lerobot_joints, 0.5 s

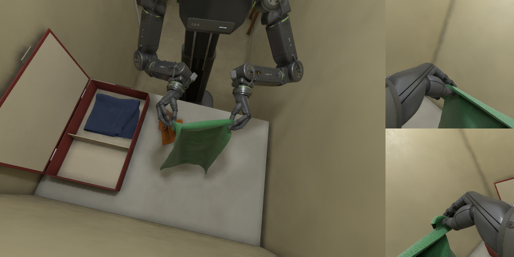R joints 19 16 -33 123 -46 -69 117, 579 -138 497, 93 29 -22, 35 -87 34, 1, tips 12 32 104, 19 44 106, 4 46 107, -10 38 102, -23 40 92. L joints 43 35 -54 126 -11 -72 127, 577 64 497, 69 -62 -38, -72 -66 -23, 0, tips 10 -36 105, 19 -45 106, 2 -44 106, -10 -38 102, -23 -40 92. Torso joints 934. Base. Camera 823 -120 1097, -35 9 -93, -3 99 10
{"right_j1.pos": 19.2, "right_j2.pos": 16.2, "right_j3.pos": -33.3, "right_j4.pos": 123.3, "right_j5.pos": -46.2, "right_j6.pos": -69.1, "right_j7.pos": 117.1, "right_grip.pos": 1, "right_thumb_x.pos": 12.5, "right_thumb_y.pos": 32.1, "right_thumb_z.pos": 104.5, "right_index_x.pos": 18.7, "right_index_y.pos": 44.5, "right_index_z.pos": 106.2, "right_middle_x.pos": 3.8, "right_middle_y.pos": 46.0, "right_middle_z.pos": 106.7, "right_ring_x.pos": -10.3, "right_ring_y.pos": 37.9, "right_ring_z.pos": 102.1, "right_little_x.pos": -23.4, "right_little_y.pos": 39.5, "right_little_z.pos": 91.9, "left_j1.pos": 42.7, "left_j2.pos": 35.1, "left_j3.pos": -53.7, "left_j4.pos": 125.7, "left_j5.pos": -11.4, "left_j6.pos": -72.3, "left_j7.pos": 126.9, "left_grip.pos": 0, "left_thumb_x.pos": 10.3, "left_thumb_y.pos": -35.7, "left_thumb_z.pos": 105.1, "left_index_x.pos": 18.8, "left_index_y.pos": -44.6, "left_index_z.pos": 106.3, "left_middle_x.pos": 2.3, "left_middle_y.pos": -43.8, "left_middle_z.pos": 105.8, "left_ring_x.pos": -10.1, "left_ring_y.pos": -38.2, "left_ring_z.pos": 102.4, "left_little_x.pos": -23.2, "left_little_y.pos": -40.3, "left_little_z.pos": 92.0, "t1.pos": 934.0, "forward.pos": 0.0, "left.pos": 0.0, "turn_left.pos": 0.0}

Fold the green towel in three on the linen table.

{"right_j1.pos": 19.7, "right_j2.pos": 16.1, "right_j3.pos": -33.0, "right_j4.pos": 121.9, "right_j5.pos": -45.8, "right_j6.pos": -68.5, "right_j7.pos": 117.6, "right_grip.pos": 0, "right_thumb_x.pos": 17.7, "right_thumb_y.pos": 67.9, "right_thumb_z.pos": 83.4, "right_index_x.pos": 14.5, "right_index_y.pos": 19.8, "right_index_z.pos": 93.7, "right_middle_x.pos": 4.2, "right_middle_y.pos": 33.0, "right_middle_z.pos": 99.7, "right_ring_x.pos": -10.2, "right_ring_y.pos": 37.7, "right_ring_z.pos": 102.0, "right_little_x.pos": -23.3, "right_little_y.pos": 39.5, "right_little_z.pos": 91.9, "left_j1.pos": 43.0, "left_j2.pos": 34.8, "left_j3.pos": -53.7, "left_j4.pos": 124.2, "left_j5.pos": -11.1, "left_j6.pos": -71.4, "left_j7.pos": 126.9, "left_grip.pos": 0, "left_thumb_x.pos": 18.1, "left_thumb_y.pos": -74.0, "left_thumb_z.pos": 82.1, "left_index_x.pos": 15.3, "left_index_y.pos": -22.2, "left_index_z.pos": 95.3, "left_middle_x.pos": 4.3, "left_middle_y.pos": -31.9, "left_middle_z.pos": 99.2, "left_ring_x.pos": -10.1, "left_ring_y.pos": -38.2, "left_ring_z.pos": 102.3, "left_little_x.pos": -23.1, "left_little_y.pos": -40.8, "left_little_z.pos": 92.0, "t1.pos": 934.0, "forward.pos": -122.7, "left.pos": 1.2, "turn_left.pos": 10.1}
